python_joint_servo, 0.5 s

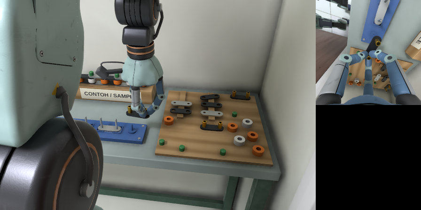R joints 5 14 128 0 31 8, 357 -36 940, 0 -1 -100, 97 -23 0, 4, tips 0 -9 146, 9 5 146, -10 6 146. Torso joints 285. Base. Camera -169 -153 1326, 81 13 -57, 15 -99 -1
arm.servo_j([0.089, 0.241, 2.229, 0.000, 0.546, 0.142])
arm.gripper.move(0.004)
arm.move_thumb(0.000, -0.009, 0.146)
arm.move_index(0.009, 0.005, 0.146)
arm.move_middle(-0.010, 0.006, 0.146)
torso.move(0.285)
base.move(0.000, 0.000, 0.000)

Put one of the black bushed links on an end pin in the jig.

arm.servo_j([-0.213, 0.257, 2.197, -0.052, 0.566, 0.363])
arm.move_thumb(0.000, 0.006, 0.137)
arm.move_index(-0.011, -0.006, 0.132)
arm.move_middle(0.011, -0.006, 0.132)
